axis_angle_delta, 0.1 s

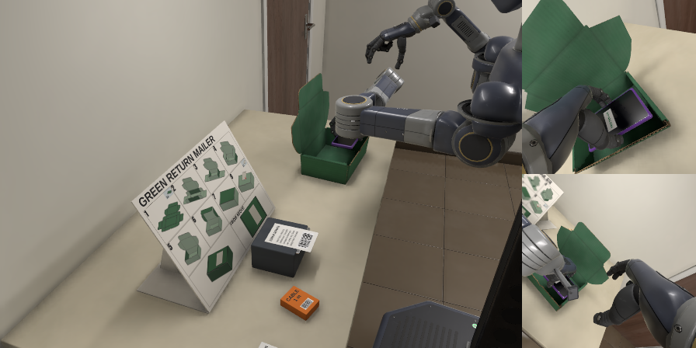R 415 -290 324, 19 7 -98, 92 34 21, 81, tips 15 -1 124, 24 94 125, 6 95 125, -10 40 66, -21 39 59. L 474 -157 103, 0 0 -100, -100 0 0, 66, tips 16 -7 125, 24 -88 126, 6 -88 125, -10 -43 56, -22 -42 51. Base. Camera 118 1141 742, 41 -75 -51, -89 -46 -2

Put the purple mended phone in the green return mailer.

right position: 0.0 -0.1 0.0; thumb: 0.0 0.0 0.0; index: 0.0 0.0 0.0; middle: 0.0 0.0 0.0; ring: 0.0 0.0 0.0; little: 0.0 0.0 -0.1
left position: 0.7 0.3 -1.7; rotation: 0.13 0.10 0.99 0.5; gripper: 5.1; thumb: 0.2 -3.0 -0.4; index: -0.2 1.5 -0.1; middle: -0.1 1.6 -0.3; ring: 0.0 0.0 0.0; little: 0.1 0.1 0.0
base: 0.0 0.0 0.0
